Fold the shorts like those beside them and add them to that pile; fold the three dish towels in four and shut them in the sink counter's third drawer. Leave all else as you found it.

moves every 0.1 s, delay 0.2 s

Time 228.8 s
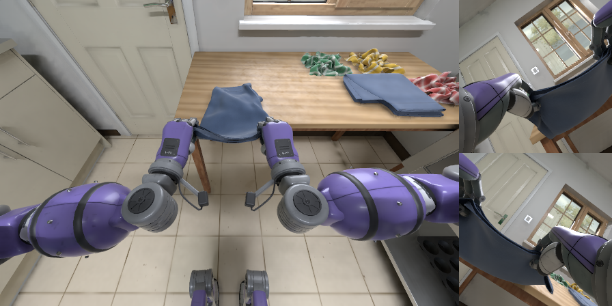C554 R522581323495563577495423563000t517543622i523559626m505557625r488552622e601562271 L474581323507564576495577436000t521447620i521432625m504449625r487444622e395573257 E500554

hold
hold
hold
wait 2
R500490512 L500490512
R500480524 L500481524
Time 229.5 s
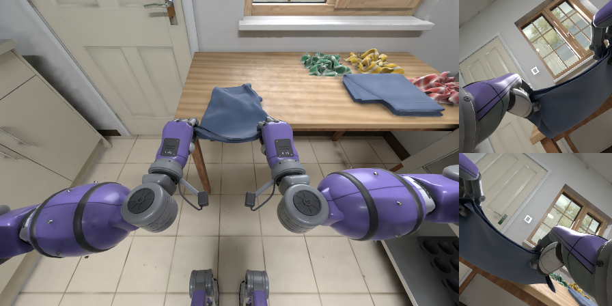C554 R522581323495563577495423563000t517543622i523559626m505557625r488552622e601562271 L474581323507564576495577436000t521447620i521432625m504449625r487444622e394573257 E500554

R500476529 L500476529
R500475528e501481511 L500475528
R500471521e502480510 L500472521
R500467515e501480509 L500469515
R500465511e501481508 L500468511
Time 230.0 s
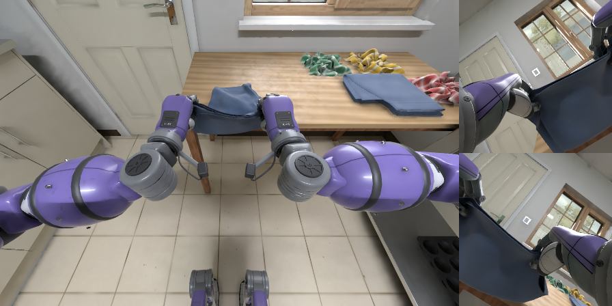C554 R522569336495563577494423563000t517543622i523559626m505557625r488552622e601554276 L474569336507564576495577436000t521447620i521432625m504449625r487444622e396568266 E500554

R500465511e500481507 L500467510e503484516
R500465511e500481507 L500467511e503483516
R500466511e499481506 L500467511e504484515
R500466511e499482506 L500467511e504484514
R500464510e499481506 L500467510501500500500e504484514
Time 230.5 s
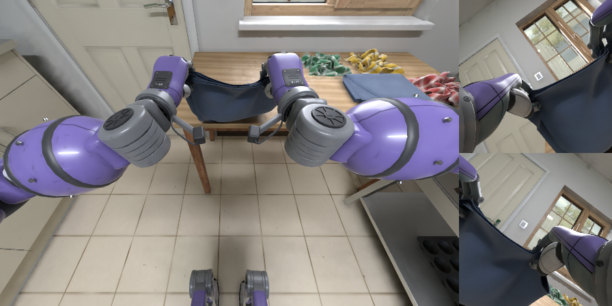C554 R522551342495563577495423563000t517543622i523559626m505557625r488552622e601544280 L474552342507564576495577436000t521447620i521432625m504449625r487444622e398560274 E500554

R500465506501500500500e499482505 L500468506e504485513
R500464502502500500500e499482504 L500466502502499500500e503484512
R500465500502500501500e499483503 L500466500503500500500
R500464500502500501500e499482503 L500466500
R500465500502500500500 L500468500502500499500
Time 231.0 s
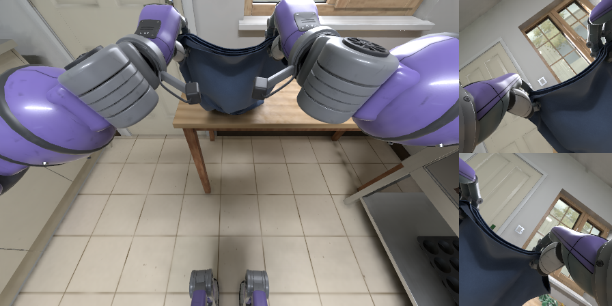C554 R522532345495562578495422562000t517543622i523559626m505557625r488552622e600534283 L474534345506562578495578438000t521447620i521432625m504449625r487444622e400551280 E500554

R500464500503500500500 L500466500
R500464500 L500467500502500500500
R500464500502500500500e498482502 L500467500503500500500
R500465499502500500500e497479501 L500467500
R500464499503500500500 L500466500502500500500
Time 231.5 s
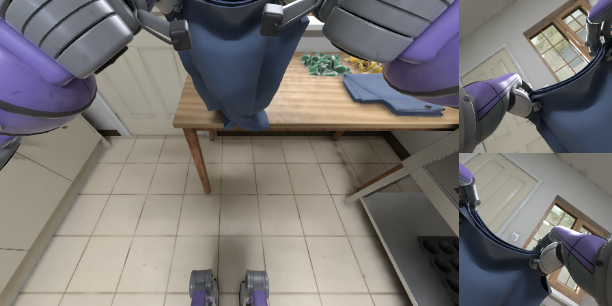C554 R521513345495559580495420559000t517543622i523559626m505557625r488552622e598525284 L474517346507559580495580441000t521447620i521431625m504449625r487444622e402543285 E500554

R500465500 L500467500502500500500
R500468500502500500500 L500469500502500500500e505481506
R500479500 L500480500e502486503
L501493499501500500500
L500500500m500510495
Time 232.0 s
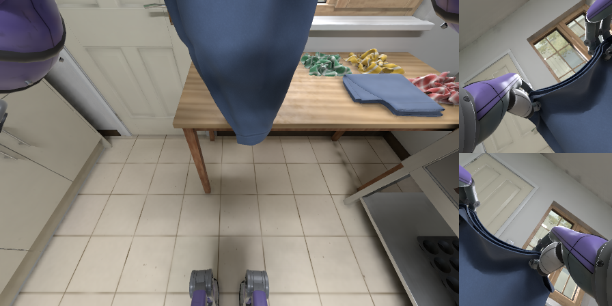C554 R521497345495557582495418556000t517543622i523559626m505557625r488552622e596517285 L474502346507557582495582443000t521447620i521431625m504449625r487444622e405534289 E500554

hold
hold
Lt498485492r500501500
hold
Li499514496
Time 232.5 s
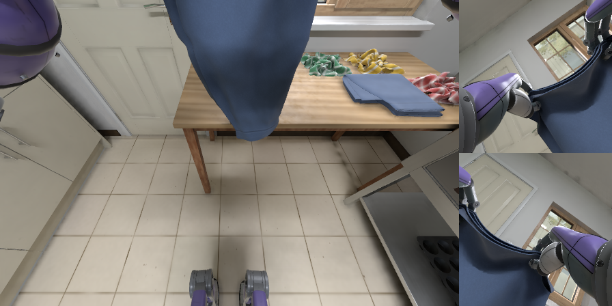C554 R521497346495556582495417556000t517543622i523559626m505557625r488552622e596517285 L474502346507557582495582443000t521446620i521431625m503453624r487444622e405534289 E500554

Lm502506497r500501500 E500496
E500476
Li500514496 E500448
Lm500507496 E500423
E500417
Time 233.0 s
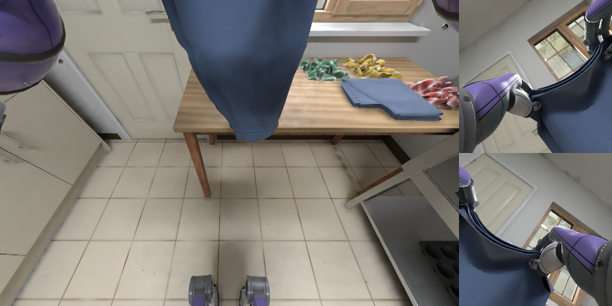C547 R522499344495556582495417556000t517543622i523559626m505557625r488552622e596519283 L474504344507557582495582443000t521446620i521431625m505453624r487445622e405537287 E500547

E500433
Lt498485492
hold
Li500515496m501503499
Lr500501500
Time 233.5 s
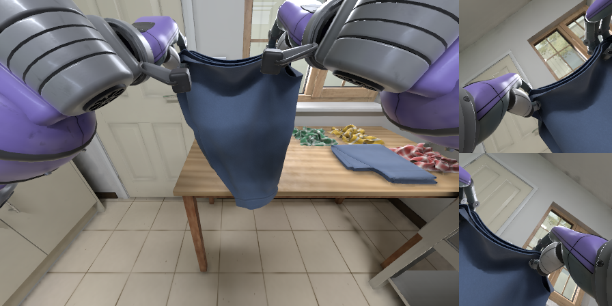C532 R522505342495556582495417556000t517543622i523559626m505557625r488552622e597525281 L475509342507557582495582443000t521445620i520430625m504457622r487445622e405542286 E500532

hold
Lm501503498
Lt497485491
hold
hold
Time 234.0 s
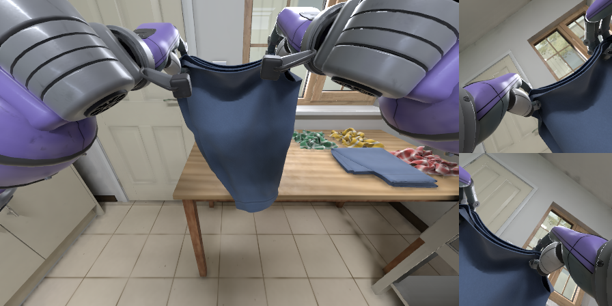C531 R522505342495556582495417556000t517543622i523559626m505557625r488552622e597525281 L475509342507557582495582443000t521445620i521430625m504457623r487446622e405542286 E500532

hold
hold
R500517499499500500500 L500516500498500500500
R500534499497500500500 L501532499496500500500
R500542499496500500500e504517498 L501540499496500500500
R499541499496500500500e505515498 L500539499496500500500e492518491
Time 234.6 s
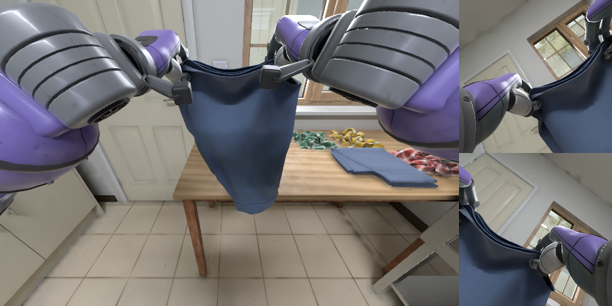C531 R522514342495559581495419559000t517543622i523559626m505557625r488552622e597529281 L475518342507560580495580441000t521445620i521430625m504457623r487446622e404546285 E500532

R499541499495500500500 L500539499496500500500
R499541499495500500500 L500539499496500500500
R500542499496500500500 L500540499495500501500
R500541499496500500500e502517497 L500539500495500501500
R499541499496500499500e502516497 L501539499495500500500e496514491
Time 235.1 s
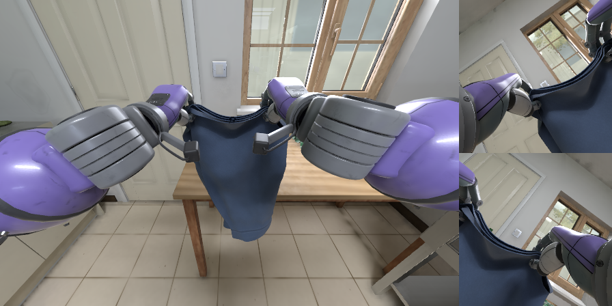C531 R522536341495565576495424565000t517543622i523559626m505557625r488552622e599539280 L475539341507566575494575435000t521445620i521430625m504457623r487446622e401556280 E500532

R499540499496500499500e502517497 L500538499496500500500
R500538499495500500500e500517497 L500535499496500500500
R500536499495500500500e501515497 L500534499495500500500
R500533499496500500500e501513497 L500532499495500500500
R500533499496500500500 L500532499496500501500
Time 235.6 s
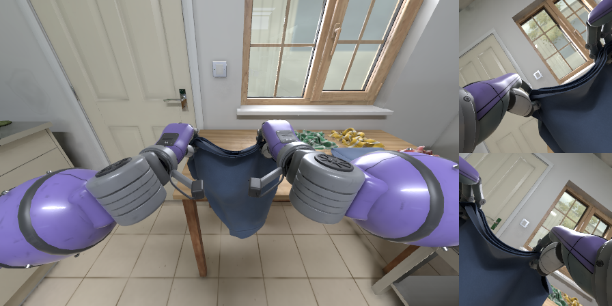C531 R521555341495570571494429570000t518543622i523559626m505557625r488552622e600547278 L475557341507571570494570429000t521445620i521430625m504457623r487446622e399564275 E500532

R500532499496500499500 L500531500496500501500
R500532500495500499500 L500531500496500500500
R500532500495500500500 L500531499496500500500
R500533499496500500500e499511497 L500531499496500500500e500509493
R500534499496500500500 L501532499495500500500e500508494
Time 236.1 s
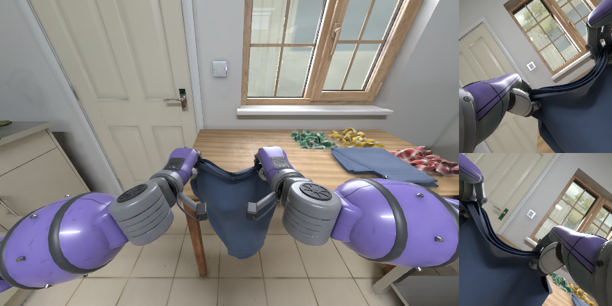C531 R521573340496576565494435576000t518543622i523559626m505557625r488552622e600555276 L475574340506576565494565424000t521445620i521430625m504457623r487446622e399571270 E500532

R500533499496500500500 L500531500495500500500e501508494
R500533499495500500500 L500532499496500500500e501509493
R500531499496500500500 L500530499496500500500
R500519499 L500518499
R500507499499500500500
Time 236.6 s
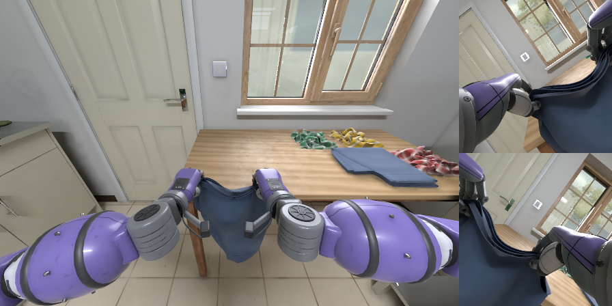C531 R521591340496580559494441580000t518543622i523559626m505557625r488552622e599561275 L475591340506581558494559419000t521445620i521430625m504457623r487446622e399575267 E500532

L500500500
hold
hold
hold
R500499500
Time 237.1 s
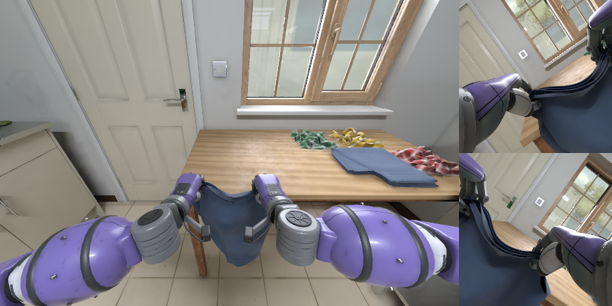C531 R521593340496581558494441581000t518543622i523559626m505556625r488552622e599562274 L475593340506582558494558419000t521445620i521430625m504457623r487446622e399576266 E500532

R500499501
hold
R500499500
hold
hold
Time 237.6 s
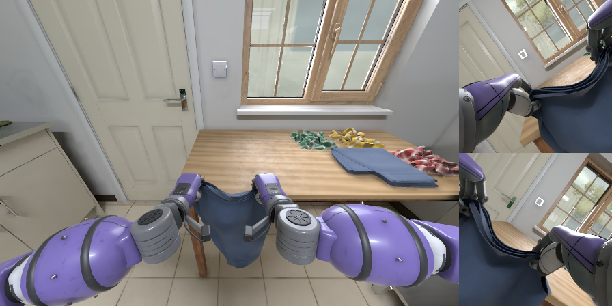C531 R521592340496581558494441581000t518543622i523559626m505556625r488552622e599562275 L475593340506582558494558419000t521445620i521430625m504457623r487446622e399576266 E500532

hold
hold
hold
hold
B500499500
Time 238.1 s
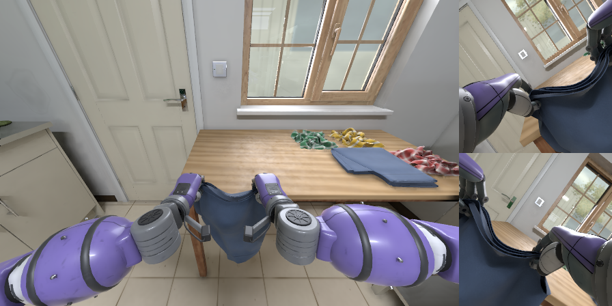C531 R521592340496581558494441581000t518543622i523559626m505556625r488552622e599562275 L475593340506582558494558419000t521445620i521430625m504457623r487446622e399576267 E500532

B500494500
B500488500
B500481500
B500476499
B500471499
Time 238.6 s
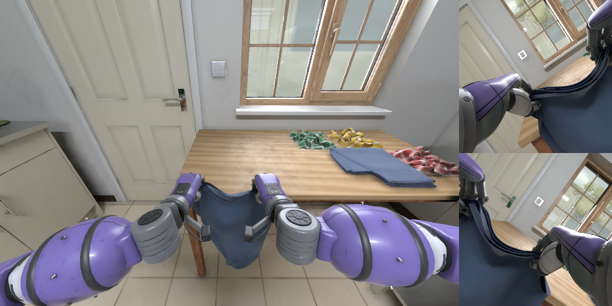C531 R522592340496581558494441581000t518543622i523559626m505556625r488552622e599562275 L475593340506582558494558419000t521445620i521430625m504457623r487446622e400576267 E500532

B500468500
B500466500
B500464500
B500464499
B500465499
